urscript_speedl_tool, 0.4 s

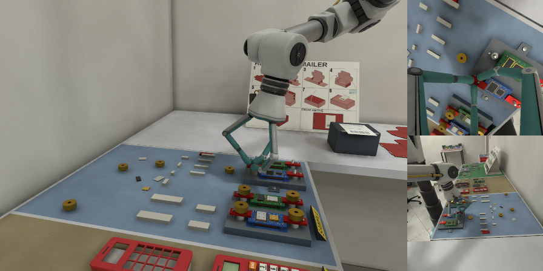R 115 285 600, -19 98 1, 95 18 -24, 12, tips 0 -9 164, 13 4 167, -13 5 167. Base. Camera 298, 0 30 95, 100 -2 0

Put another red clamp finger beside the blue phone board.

speedl(in_tool([0.001, 0.003, 0.013, 0.00, 0.00, 0.00]), a=5)
rq_move(255)
set_thumb([0.000, 0.000, 0.000])
set_index([0.000, 0.000, 0.000])
set_middle([0.000, 0.000, 0.000])
set_base([0.000, 0.000, 0.000])
